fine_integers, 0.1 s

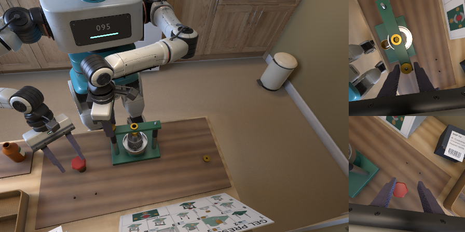R 458 -239 139, 40 12 -91, 31 -95 1, 60. L 435 -83 234, 0 0 -100, 91 -41 0, 39. Base. Camera 840 -124 860, -48 35 -81, 44 89 12
45813,-23905,13865,-29740,-4753,-6528,5965,43531,-8250,23420,26337,17103,26,3854,0,0,0

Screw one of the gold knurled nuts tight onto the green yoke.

45794,-23914,13883,-29740,-4753,-6530,5965,43503,-8245,23408,26359,17072,23,2454,-8,-2,1
